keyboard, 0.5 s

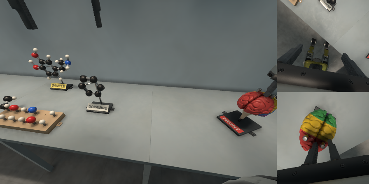R 579 266 334, 0 100 0, 86 0 -52, 28. L -145 5 246, 0 100 0, 93 0 36, 110. Base. Camera 486, 0 60 80, 100 0 0

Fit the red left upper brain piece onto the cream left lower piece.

R> a15 r30 s1 z12
